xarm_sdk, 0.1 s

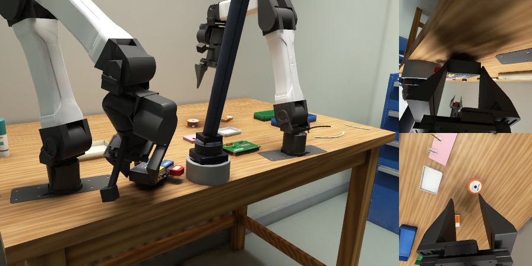R 369 -172 146, -2 21 -98, 66 74 15, 48. L -8 160 30, 51 -41 -76, 69 71 9, 61. Camera -633 331 313, 86 -42 -28, -43 -90 3
right.set_servo_cartesian([369.1, -172.5, 146.0, 171.5, -9.2, 139.7])
right.set_gripper_position(544)
left.set_servo_cartesian([-7.7, 159.8, 30.1, 173.5, 40.4, 131.5])
left.set_gripper_position(689)

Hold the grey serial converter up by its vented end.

right.set_servo_cartesian([368.3, -155.5, 145.1, 171.3, -10.5, 137.0])
right.set_gripper_position(545)
left.set_servo_cartesian([5.9, 149.1, 62.6, 178.2, 39.6, 138.9])
left.set_gripper_position(637)
